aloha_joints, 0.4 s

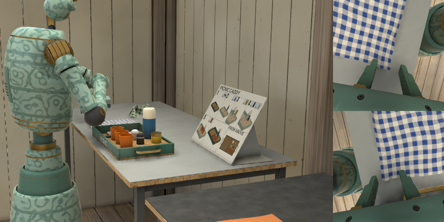R joints 29 22 -59 130 85 -128 31, 275 -22 65, 0 29 -96, 100 2 0, 44. L joints 49 73 -78 140 83 -74 -2, 268 219 66, 0 -30 -96, -100 -1 1, 44. Torso joints 340. Base. Camera -256 -2318 556, 36 91 -19, 93 -37 0
[0.849, 1.280, -1.355, 2.446, 1.444, -1.297, -0.034, 0.40, 0.505, 0.378, -1.026, 2.267, 1.484, -2.229, 0.536, 0.40, 0.340, 0.000, 0.000, 0.000]

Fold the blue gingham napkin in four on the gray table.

[0.971, 1.141, -1.334, 2.295, 1.601, -1.469, -0.006, 0.40, 0.645, 0.324, -1.002, 2.101, 1.610, -2.308, 0.537, 0.40, 0.340, 0.000, 0.000, 0.000]
